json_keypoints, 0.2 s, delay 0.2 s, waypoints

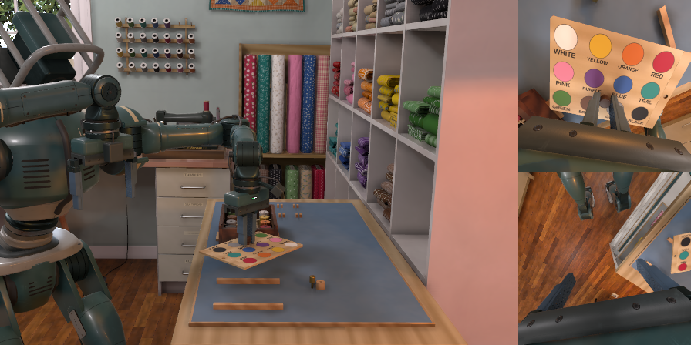R 350 -39 267, 0 0 -100, 0 100 0, 110. L 413 310 106, 1 0 -100, -3 -100 0, 18. Base. Camera 1271 -649 560, -63 74 -22, 76 65 1
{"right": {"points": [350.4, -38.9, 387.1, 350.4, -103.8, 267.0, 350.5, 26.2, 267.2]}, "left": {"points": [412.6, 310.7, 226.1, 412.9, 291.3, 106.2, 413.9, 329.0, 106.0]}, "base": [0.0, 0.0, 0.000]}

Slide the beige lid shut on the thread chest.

{"right": {"points": [350.7, -39.0, 387.8, 350.7, -103.8, 267.7, 350.8, 26.2, 267.9]}, "left": {"points": [389.0, 323.8, 226.1, 392.3, 313.0, 106.2, 386.7, 332.2, 106.0]}, "base": [-0.2, 0.2, 0.000]}
